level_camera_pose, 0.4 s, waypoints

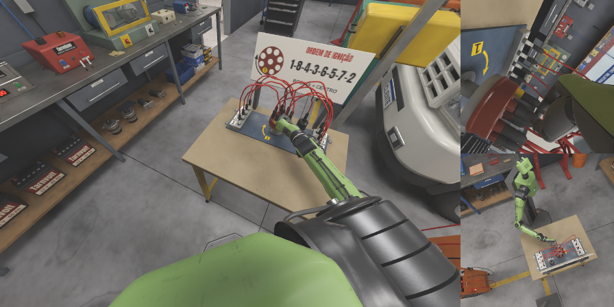R 280 533 579, 35 10 93, -94 1 35, 0, tips 12 45 121, 15 63 127, 6 44 65, -10 42 57. Base. Head -18 56. Camera 701, 0 83 56, 100 0 0
R570633395535510593406501535000t500500500i500500500m500500500r500500500 B500500500 E500500

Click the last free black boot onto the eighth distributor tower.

R573638394536512593407502536000t509534478i512449468m500501498r500501499
